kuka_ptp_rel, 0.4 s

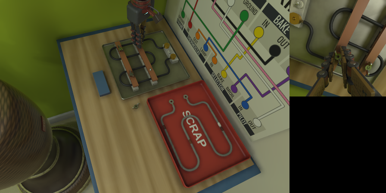R joints -19 28 30 76 0 46 -102, 648 211 77, 0 0 -100, -86 -52 0, 13. Torso joints 261. Camera 473 -305 651, 19 41 -89, 95 -30 7

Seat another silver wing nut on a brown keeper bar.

PTP_REL {A1 0.04, A2 0.50, A3 0.19, A4 -0.18, A5 0.02, A6 -0.47, A7 -0.05}
GRIP(8.6)
